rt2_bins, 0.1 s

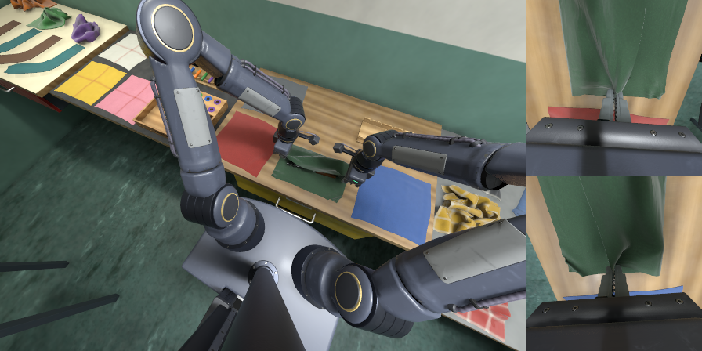R 394 -107 854, 0 0 -100, 100 6 0, 2. L 375 138 854, 0 0 -100, -100 -6 0, 2. Base. Head 30 66. Camera 24 30 1464, 35 20 -92, 50 -87 0

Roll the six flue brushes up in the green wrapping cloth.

0 128 128 128 128 128 128 248 128 128 128 128 128 128 247 128 128 128 128 128
